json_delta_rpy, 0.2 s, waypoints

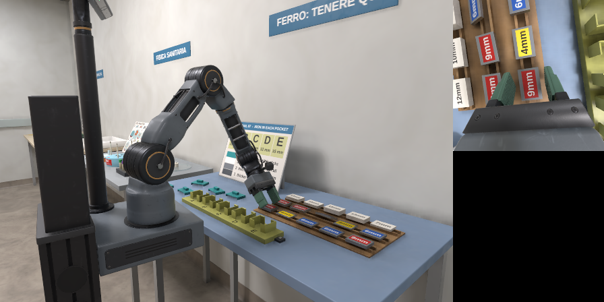R 474 -42 38, 7 -64 -77, -99 -11 0, 54. Base. Camera -182 -823 395, 52 84 -17, 85 -53 -2

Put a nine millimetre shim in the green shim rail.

{"arm": {"position": {"x": 0.0, "y": 0.1, "z": -2.1}, "rotation": {"roll": 0.0, "pitch": 0.0, "yaw": 0.5}, "grip": 0.49}, "base": {"forward": 0.2, "left": 0.0, "turn_left": 0.0}}
